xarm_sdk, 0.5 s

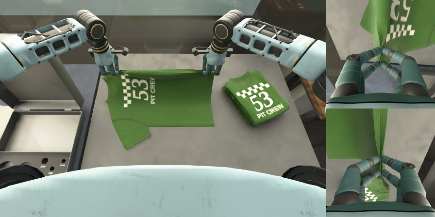R 554 -195 125, 7 0 -100, 100 1 7, 1, tips 18 -9 129, 19 8 129, -19 9 129, -19 -8 129. L 552 216 126, 7 0 -100, -100 -1 -7, 0, tips 19 10 128, 19 -6 128, -19 -8 128, -19 8 128. Base. Head 0 64. Camera 117 0 658, 43 0 -90, 0 -100 0
right.set_servo_cartesian([554.3, -194.7, 124.7, 176.3, 0.1, 90.3])
right.set_gripper_position(6)
right.move_thumb(18.4, -8.8, 128.9)
right.move_index(18.6, 8.2, 128.7)
right.move_middle(-18.6, 8.9, 129.0)
right.move_ring(-18.6, -8.3, 129.0)
left.set_servo_cartesian([552.2, 216.1, 126.5, -176.1, 0.0, -89.5])
left.set_gripper_position(2)
left.move_thumb(18.7, 10.1, 128.5)
left.move_index(18.6, -6.3, 127.6)
left.move_middle(-18.6, -7.7, 128.4)
left.move_ring(-18.6, 8.1, 128.2)
base.move(0.0, 0.0, 0.0)
head.move(0.0, 64.2)

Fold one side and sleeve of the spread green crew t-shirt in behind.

right.set_servo_cartesian([560.9, -197.0, 167.3, 175.3, 0.1, 90.3])
right.set_gripper_position(0)
right.move_thumb(18.5, 16.9, 112.0)
right.move_index(18.6, -28.7, 98.8)
right.move_middle(-18.6, -29.2, 98.0)
right.move_ring(-18.6, 29.6, 98.0)
left.set_servo_cartesian([558.6, 214.5, 168.6, -175.1, 0.0, -89.5])
left.set_gripper_position(0)
left.move_thumb(18.6, -15.8, 112.5)
left.move_index(18.6, 28.5, 99.7)
left.move_middle(-18.6, 28.2, 99.4)
left.move_ring(-18.6, -27.7, 99.2)
